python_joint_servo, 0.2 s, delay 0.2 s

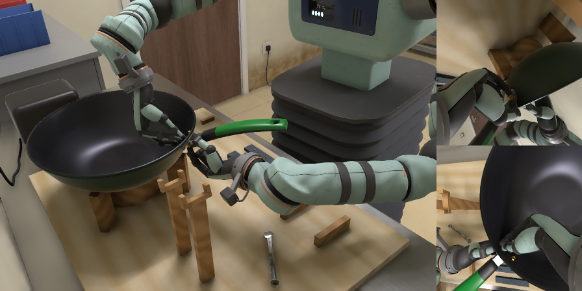R joints 70 40 -56 80 123 -92 127, 510 -34 1017, -42 78 -46, 44 -27 -86, 0, tips 10 37 105, 17 40 105, 4 43 105. L joints 33 23 -30 84 130 -60 131, 497 -20 1004, 22 -82 52, 13 56 82, 5, tips 14 -25 91, 16 -49 91, 5 -37 56. Torso joints 302. Base. Camera 831 484 1397, -52 -65 -56, -75 66 -7
right.servo_j([1.226, 0.695, -0.977, 1.391, 2.150, -1.611, 2.221])
right.gripper.move(0.000)
right.move_thumb(0.010, 0.037, 0.105)
right.move_index(0.017, 0.040, 0.105)
right.move_middle(0.004, 0.043, 0.105)
left.servo_j([0.579, 0.408, -0.531, 1.459, 2.265, -1.046, 2.294])
left.gripper.move(0.005)
left.move_thumb(0.014, -0.025, 0.091)
left.move_index(0.016, -0.049, 0.091)
left.move_middle(0.005, -0.037, 0.056)
torso.move(0.302)
base.move(0.000, 0.000, 0.000)

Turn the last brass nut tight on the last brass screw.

right.servo_j([1.226, 0.695, -0.978, 1.394, 2.149, -1.609, 2.224])
right.move_thumb(0.013, 0.045, 0.102)
right.move_index(0.017, 0.037, 0.103)
right.move_middle(0.004, 0.042, 0.104)
left.servo_j([0.665, 0.378, -0.579, 1.222, 2.743, -1.337, 2.619])
left.gripper.move(0.006)
left.move_thumb(0.014, -0.026, 0.091)
left.move_index(0.015, -0.052, 0.091)
left.move_middle(0.005, -0.037, 0.061)
